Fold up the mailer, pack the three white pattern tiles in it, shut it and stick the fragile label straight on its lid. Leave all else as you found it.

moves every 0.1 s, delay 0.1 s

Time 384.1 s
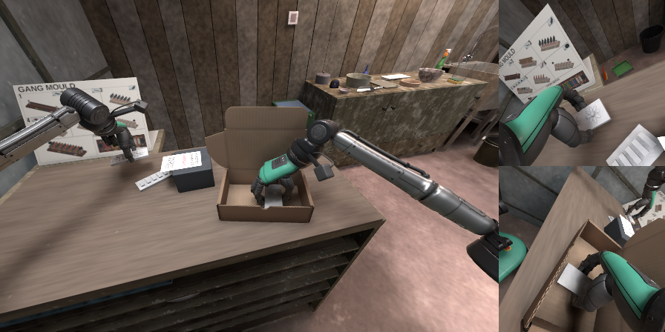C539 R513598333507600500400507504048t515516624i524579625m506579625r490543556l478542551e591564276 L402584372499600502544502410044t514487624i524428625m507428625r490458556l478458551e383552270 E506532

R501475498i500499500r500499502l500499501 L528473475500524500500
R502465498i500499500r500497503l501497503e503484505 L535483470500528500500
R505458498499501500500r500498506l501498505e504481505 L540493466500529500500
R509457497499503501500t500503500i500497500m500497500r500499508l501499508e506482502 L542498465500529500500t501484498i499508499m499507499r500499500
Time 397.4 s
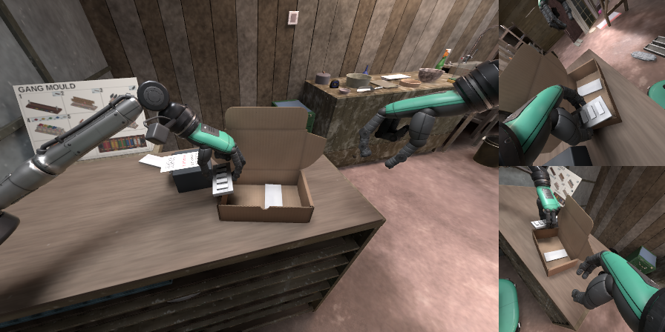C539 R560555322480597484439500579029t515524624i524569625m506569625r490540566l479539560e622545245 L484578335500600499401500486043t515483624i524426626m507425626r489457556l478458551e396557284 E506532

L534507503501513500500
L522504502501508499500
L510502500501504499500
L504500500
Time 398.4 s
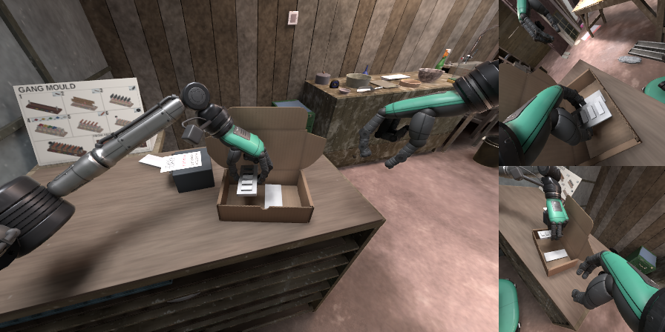C539 R560555322480597484439500579029t515524624i524569625m506569625r490540566l479539560e622545244 L498580336500600500400500504043t515483624i524426626m507425626r489457556l478458551e411559293 E506532

L499529503500496499500
L499532501500498499500
L499531500
L500527500
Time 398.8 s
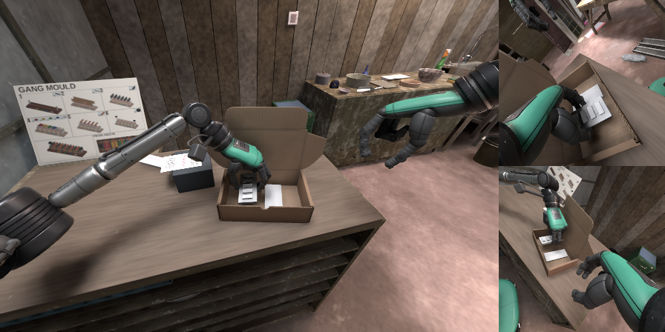C539 R560555322480597484439500579029t515524624i524569625m506569625r490540566l479539560e622545244 L497591337501600500400501499043t515483624i524426626m507425626r489457556l478458551e409563290 E506532

L500519500
L500513499t500492499i500504499m499504499
L500506500t500497500i500501500m500501500
L500503500t500501500i500499500m500499500
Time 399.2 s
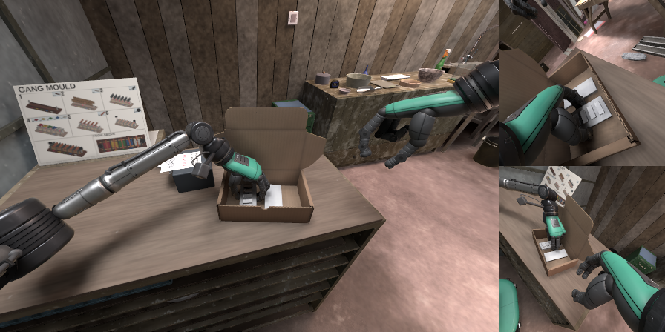C539 R560555322480597484439500579029t515524624i524569625m506569625r490540566l479539560e622545244 L497600337502600500400502499043t515483624i524426626m507425626r489457556l478458551e409567288 E506532

Lt500501500i500499500m500499500
Lt500502500i500498500m500498500
Lt500503500i500497500m500498500
Lt500506500i500493500m500494500r500501501l500501501
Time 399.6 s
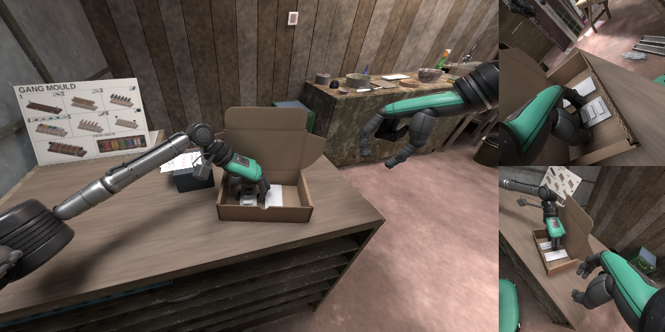C539 R560555322480597484439500579029t515524624i524569625m506569625r490540566l479539560e622545245 L497600337501600500400501499046t514485624i524424626m507423626r489457556l478458551e409567288 E506532

Lt501508500i500493500m500493500r501503503
Lt501509500m500494500r500502506l500501504
Lt501508500m500496499l501501503
Lr500500503l501501506
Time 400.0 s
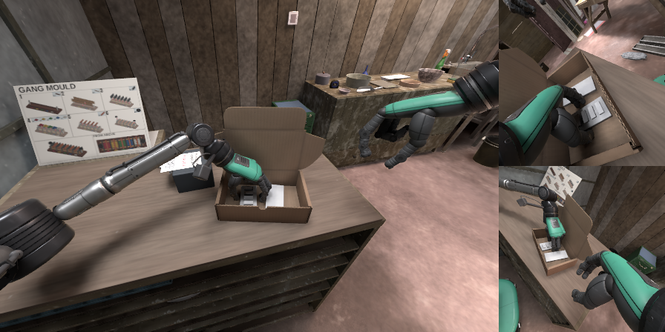C539 R560555322480597484439500579029t515524624i524569625m506569625r490540566l479539560e622545245 L497600337501600500400501499058t515489624i524417626m507417626r490460559l478460552e409567288 E506532

Lm500499500r500500502l501501504
Li499500499m500501500r500500502l501500504
Lr500500502
Lt500501500r500500502
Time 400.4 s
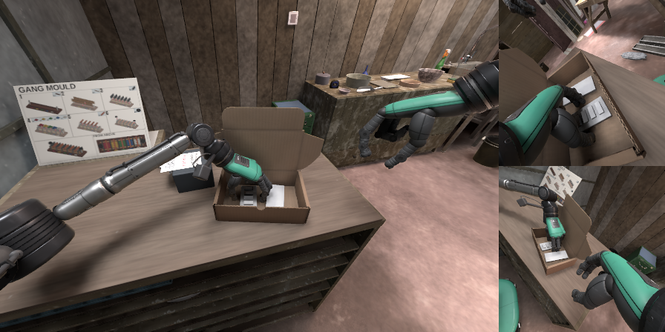C539 R560555322480597484439500579029t515524624i524569625m506569625r490540566l479539560e622545245 L497600337501600500400501499063t515494624i524416626m507415625r490460563l479461558e409567288 E506532

Lr500500502l500500501
Lt500499500
hold
Lt500498500
L500501500t500497500
hold
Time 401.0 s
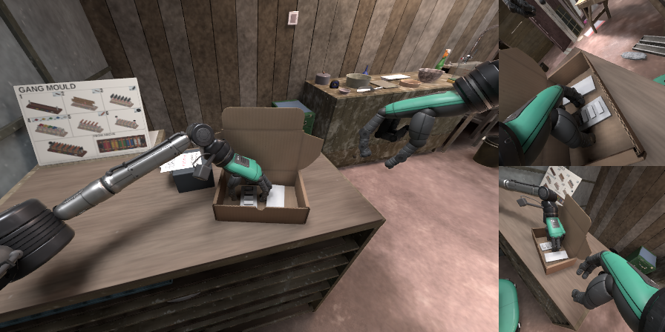C539 R560555322480597484439500579029t515524624i524569625m506569625r490540566l479539560e622545245 L497600337501600500400501499062t515494624i523416625m507416625r490460566l479461560e409567288 E506532

Lt500497500
Lt500497500
Lt500497500
L500500500t500497500
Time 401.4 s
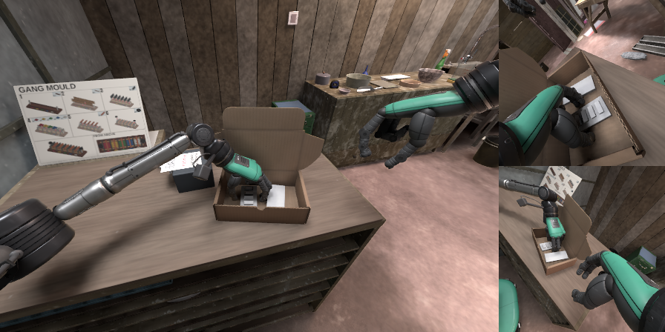C539 R560555322480597484439500579029t515524624i524569625m506569625r490540566l479539560e622545245 L497600337501600500400501499061t515492624i523416625m507416625r490460566l479461560e409567288 E506532

L500497500
L500492500t500497500
L500481500t500499500e498490504
L499471499
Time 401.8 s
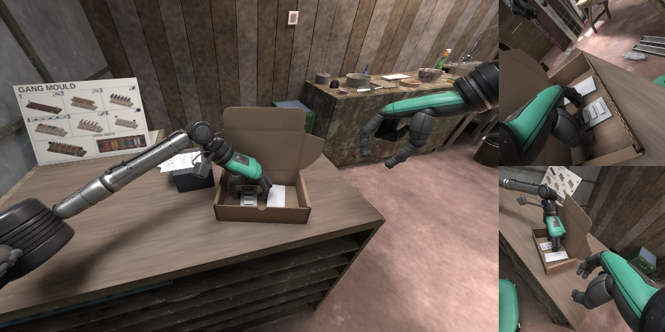C539 R560555322480597484439500579029t515524624i524569625m506569625r490540566l479539560e622545244 L497598337502600500400502499058t515490624i523416625m507416625r490460566l479461560e409567288 E506532

L497463499500499500500
L493460498500498500500t500501500
L482463496500494500500
L470469494500490500500
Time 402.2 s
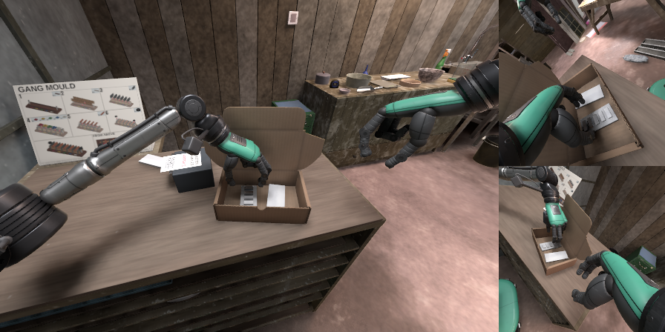C539 R560554322480597484439500579029t515524624i524569625m506569625r490540566l479539560e622545245 L495583336502600501400502497058t515490624i523416625m507416625r490460566l479461560e408561290 E506532

L458477493500487500500
L450484493499485500500
L446491495499484500500
L445495498500484501500e463486463
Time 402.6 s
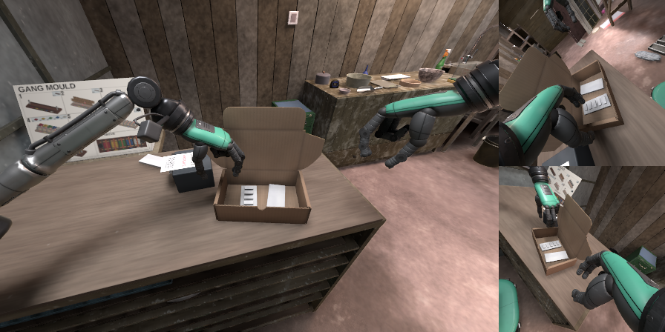C539 R560554322479597484439500579029t515524624i524569625m506569625r490540566l479539560e622545245 L477574334502600501403502478059t515490624i523416625m507416625r490460566l479461560e395556282 E506532

L445498500500484501500e466483461
L445499502499483500500e470481461
L448500508499483500500
L452500516500484501500
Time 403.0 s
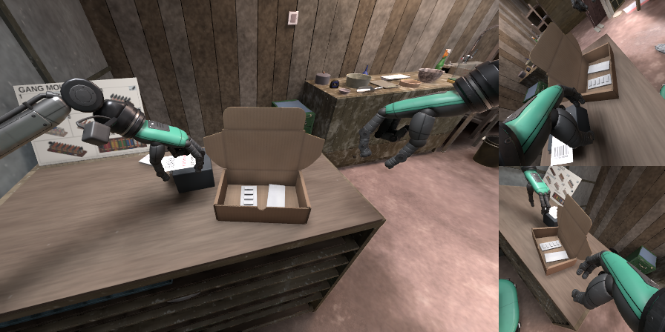C539 R560554322480597484439500579029t515524624i524569625m506569625r490540566l479539560e622545245 L454573334501600501411502455059t515490624i523416625m507416625r490460566l479461560e380550266 E506532

L458499528500484501500
L463500537499483500500
L467500543500483500500
L468500546500484501500
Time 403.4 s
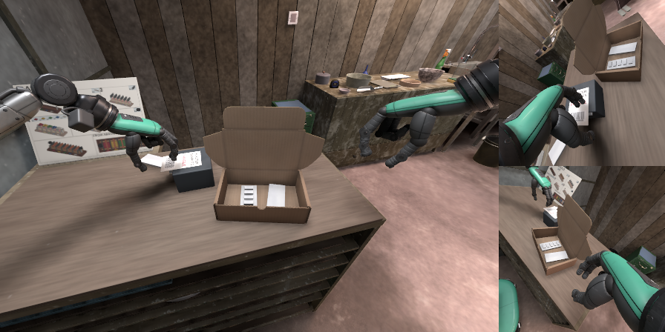C539 R560554322480597484439500579029t515524624i524569625m506569625r490540566l479539560e622545245 L437573347501600500424501435059t515490624i523416625m507416625r490460566l479461560e377547262 E506532

L469500547500484501500
L469500546500483501500
L470502546501483501500
L471505544501484501500
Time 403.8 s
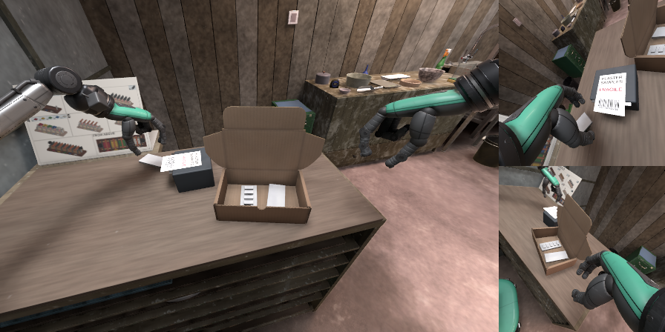C539 R560554322480597484439500579029t515524624i524569625m506569625r490540566l479539560e622545244 L424573366501600500442500419059t515490624i523416625m507416625r490460566l479461560e383550270 E506532

L474513540501485501500
L478518533500486501500
L485519523500489501500
L492514514501493501500
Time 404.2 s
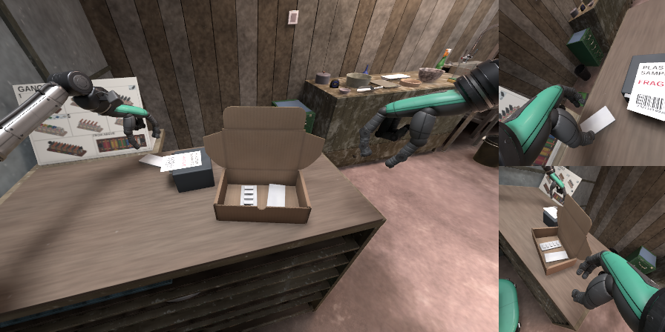C539 R560554322480597484439500579029t515524624i524569625m506569625r490540566l479539560e622545244 L413579381500600499460499408059t515490624i523416625m507416625r490460566l479461560e390551279 E506532

L498508506501496501500
L500503502
hold
hold
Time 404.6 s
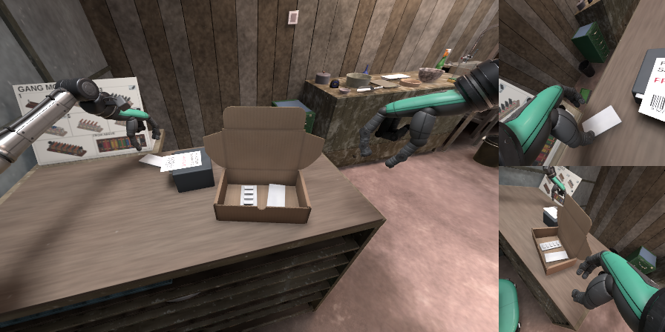C539 R560554322480597484439500579029t515524624i524569625m506569625r490540566l479539560e622545245 L412582384500600500465500406059t515490624i523416625m507416625r490460566l479461560e392552281 E506532

L500502500e498497498
L500512499
L500522499
L501533499
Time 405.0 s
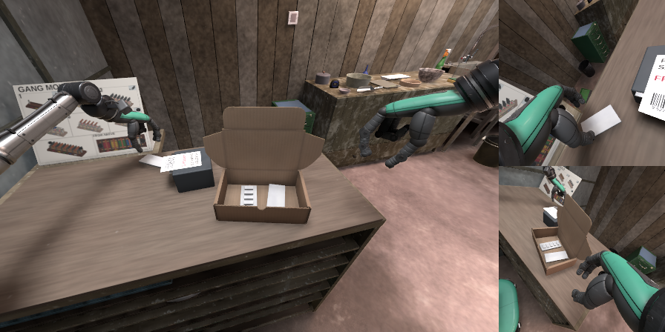C539 R560554322480597484439500579029t515524624i524569625m506569625r490540566l479539560e622545245 L412586383499600500464500407059t515490624i523416625m507416625r490460566l479461560e391552280 E506532

L500534500
L500530500
L500521500t500497500i500503500m500503500
L501513499t500491500i500509500m500508500
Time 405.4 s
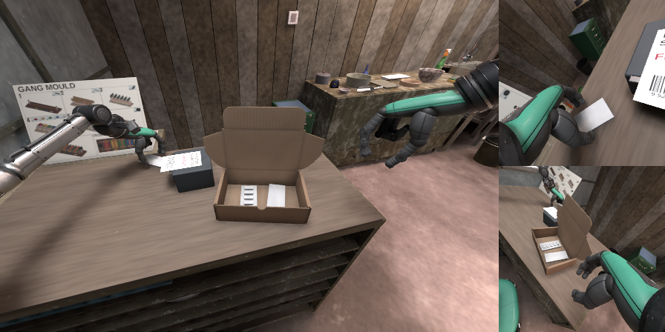C539 R560554322480597484439500579029t515524624i524569625m506569625r490540566l479539560e622545244 L412598383500600500464500407059t515490624i523416625m507416625r490460566l479461560e391556279 E506532

L500507499t500487500i500512500m500512500
Lt500489500i500512500m500512500
Lt500499500i500499500m500499500
Lt500494499i500500499m499499499r500500499l500500498
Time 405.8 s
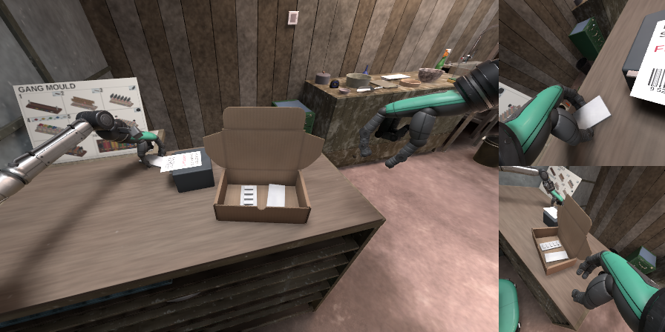C539 R560554322480597484439500579029t515524624i524569625m506569625r490540566l479539560e622545245 L412601383500600500464500407045t515485625i524425626m507425626r490460566l479461560e391557279 E506532

Lt501489498i500502499m499501499r500500497
L500501500i500504500m500503499l501500497
Lt501489499i499507500m500506499r500500497
Lr500500497l501499497
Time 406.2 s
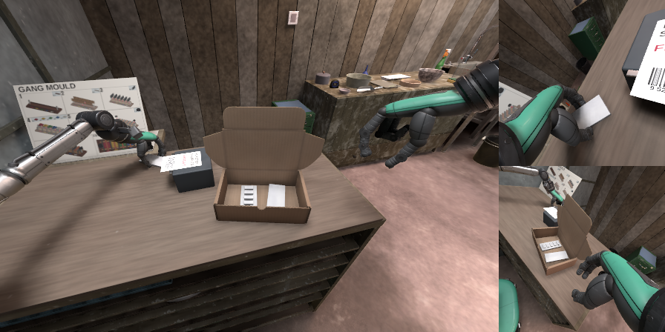C539 R560554322480597484439500579029t515524624i524569625m506569625r490540566l479539560e622545245 L412601383500600500464500407044t515483624i524423625m506423625r490460563l479461557e391557279 E506532

Lt500489499m500506499
Lr500500497l500500498
Ll500500498
Lt501488498r500499497l500500498
hold
Lr500499498l500499498
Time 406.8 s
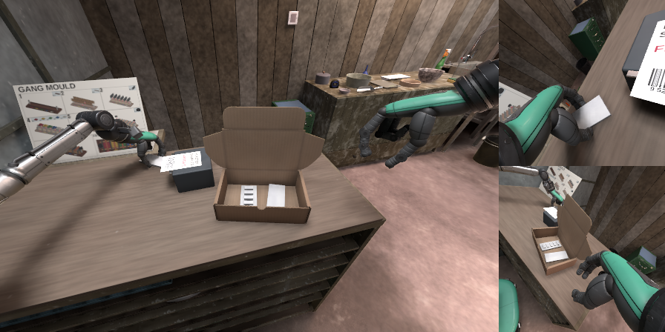C539 R560554322480597484439500579029t515524624i524569625m506569625r490540566l479539560e622545245 L412601383500600500464500407044t515483624i523424626m506424625r490459558l479460553e391557279 E506532

L500499500
L499496499500501500500
L497491494500502500500t501489499m500505499r500499499l500499499
L495486486500504500500
L493483473500507500500t501490499r499498499
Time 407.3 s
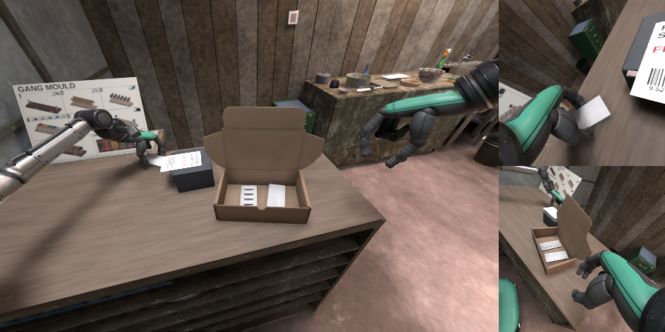C539 R560554322480597484439500579029t515524624i524569625m506569625r490540566l479539560e622545244 L412599382500600500463500407044t515483624i523424626m507424625r490459556l478459551e390557277 E506532

L492482462500511500500
L496483453500513500500
L503484449499514500500
L509486448499514500500
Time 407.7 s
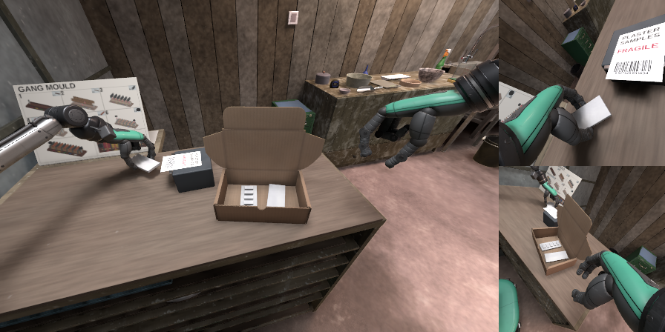C539 R560554322480597484439500579029t515524624i524569625m506569625r490540566l479539560e622545245 L410592368499600501451501413044t515483625i523424626m507424625r490457556l478458551e381553266 E506532

L513486448499514499500
L516486448499515499500
L519487451499515499500
L526487460499514499500
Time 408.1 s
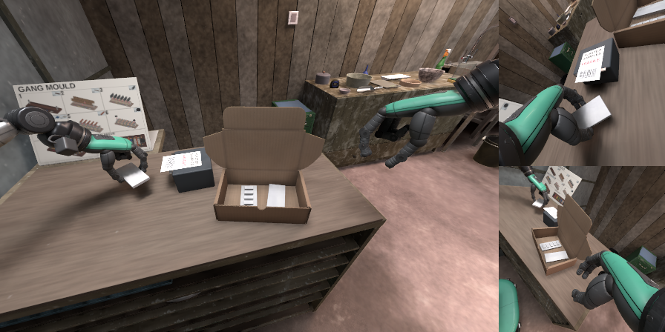C539 R560554322480597484439500579029t515524624i524569625m506569625r490540566l479539560e622545245 L414587347499600501434500425044t515483625i523424626m507424625r490457556l478458551e373542250 E506532

L535487470499514499500
L545488481499515500500
L551489489499515500500
L554489493499514500500e509525530
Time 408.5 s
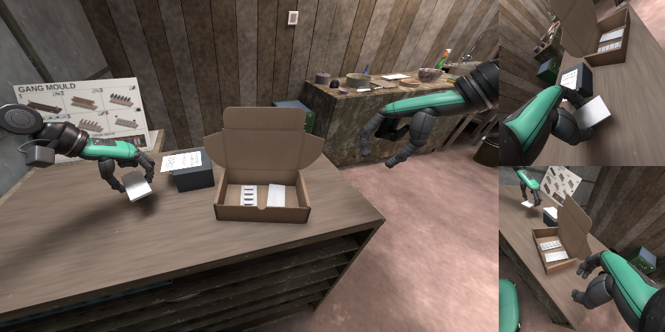C539 R560554322480597484439500579029t515524624i524569625m506569625r490540566l479539560e622545245 L428582334499600501420500440044t515483625i523424626m507424625r490457556l478458551e371538246 E506532

L554489494500514499500e513523534
L554490496500514499500e517524537
L555494499500514500500e523525542
L555497503500514500500
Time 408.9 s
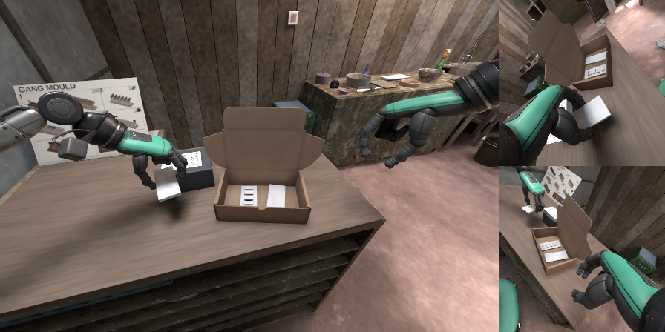C539 R560555322480597484439500579029t515524624i524569625m506569625r490540566l479539560e622545245 L450578331500600500410500457044t515483625i523424626m507424625r490457556l478458551e377548260 E506532

L555499506500514500500
L555501508500514499500
L555502507500514499500
L555504505500514500500
